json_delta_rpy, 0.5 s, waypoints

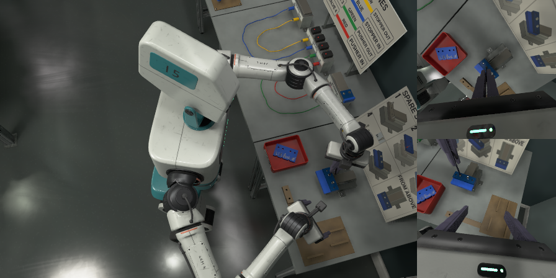R 499 -176 138, 44 32 -84, 59 -81 0, 108. L 549 10 156, 0 0 -100, 99 -14 0, 4. Base. Camera 205 -489 1432, -9 39 -92, 99 17 -3

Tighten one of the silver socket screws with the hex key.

{"left": {"position": {"x": -0.2, "y": -0.5, "z": -3.9}, "rotation": {"roll": 0.0, "pitch": 0.2, "yaw": -3.7}, "grip": 0.00}, "base": {"forward": -0.2, "left": 0.0, "turn_left": 0.0}}
